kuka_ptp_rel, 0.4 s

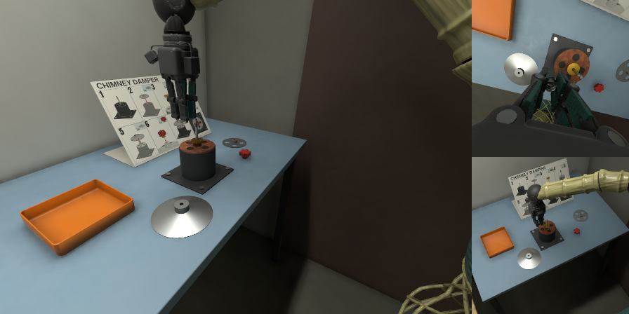R joints 142 22 25 92 143 63 48, 798 -228 225, 0 -1 -100, -36 -93 1, 15. Torso joints 559. Camera 570 289 375, 15 -88 -45, -98 -18 3

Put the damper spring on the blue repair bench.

PTP_REL {A1 -4.79, A2 -5.44, A3 5.71, A4 -1.80, A5 -0.52, A6 -1.33, A7 6.94}
GRIP(0.5)
